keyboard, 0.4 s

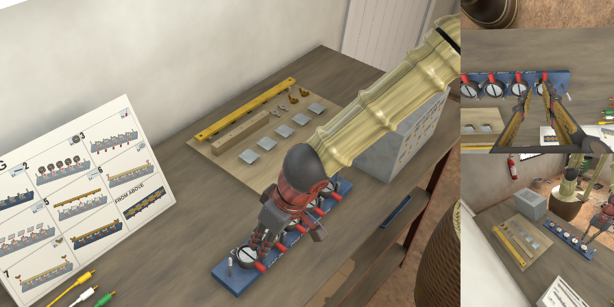R 72 801 598, -20 96 18, -68 -1 -73, 24. Base. Camera 1740, 0 67 74, 100 0 0

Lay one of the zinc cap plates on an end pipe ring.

> a5 r2 w95 k3 l3 z36
